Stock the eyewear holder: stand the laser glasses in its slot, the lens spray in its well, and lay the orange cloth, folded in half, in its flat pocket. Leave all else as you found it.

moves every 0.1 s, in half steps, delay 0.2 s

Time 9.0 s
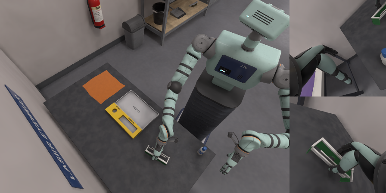C557 R523761309500600500449500414039t513513604i518565605m504565605e549709402 L612732293500600500555500584081t513510603i518411604m503410605e699700322

R493454511
R473452531498504501500
R454462553497508503500
R440474569497510503500
R434484576497510503500
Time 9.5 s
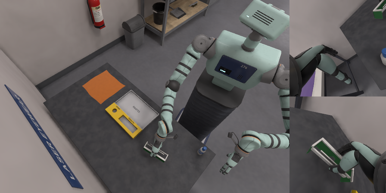C557 R517752315499600499446498416039t513513604i517564605m503565605e545712409 L612732293500600500555500584081t513510603i518411604m503410605e699700322

R432488574497510503500e465510560
R434490574497510503500
R434490574498510505500
R434488576500510504500
R434488576499510503500
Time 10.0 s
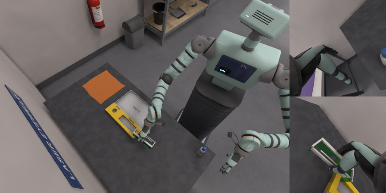C557 R498749336495600496439493421039t513513604i517564605m503565605e536716426 L612732293500600500555500584081t513510603i518411604m503410605e699700322

R434490574497510503500
R435490573498510505500
R437488571498510505500
R448488560497508503500
R464494546499506503500
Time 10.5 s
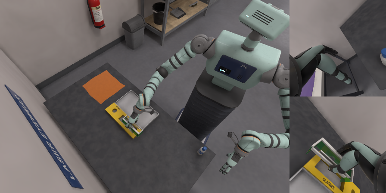C557 R479747356491599494432489428039t513513604i517564605m503565605e530715442 L612732293500600500555500584081t513510603i518411604m503410605e699700322

R481504524
R496512506
R503512501
R503510501
R503508501
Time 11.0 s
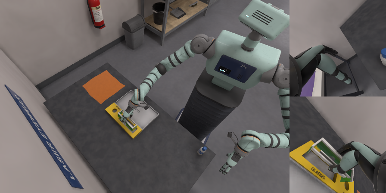C557 R474749362490599494430488430039t513513604i517564605m503565605e530715446 L612732293500600500555500584081t513510603i518411604m503410605e698700322

R503504501
R503502501
hold
hold
hold
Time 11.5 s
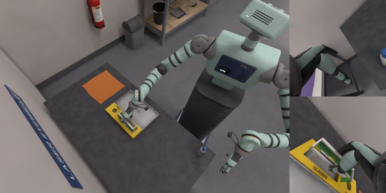C557 R474751362490599494430488430039t513513604i517564605m503565605e530715446 L612732293500600500555500584081t513510603i518411604m503410605e698700322

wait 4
R503498501498500501500
R503502501494500502500
R501504502494498502500
R501506502
R505506502
R507504502
